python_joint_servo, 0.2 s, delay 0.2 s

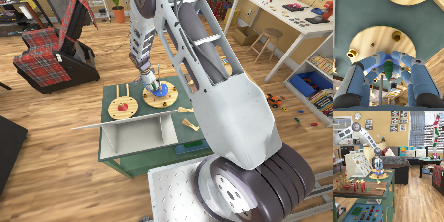R joints -16 55 92 -18 31 2, 837 136 90, 9 -14 -99, 87 50 1, 12, tips 18 -15 147, 18 14 146, -18 16 147, -18 -16 147. Torso joints 504. Base. Camera 230 174 703, 55 -13 -82, -22 -98 0
arm.servo_j([-0.287, 0.966, 1.604, -0.319, 0.546, 0.038])
arm.gripper.move(0.012)
arm.move_thumb(0.018, -0.015, 0.147)
arm.move_index(0.018, 0.014, 0.146)
arm.move_middle(-0.018, 0.016, 0.147)
arm.move_ring(-0.018, -0.016, 0.147)
torso.move(0.504)
base.move(0.000, 0.000, 0.000)

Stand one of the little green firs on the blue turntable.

arm.servo_j([-0.286, 0.979, 1.602, -0.324, 0.537, 0.044])
arm.gripper.move(0.018)
arm.move_thumb(0.018, -0.018, 0.147)
arm.move_index(0.018, 0.018, 0.146)
arm.move_middle(-0.018, 0.001, 0.139)
arm.move_ring(-0.018, -0.001, 0.139)
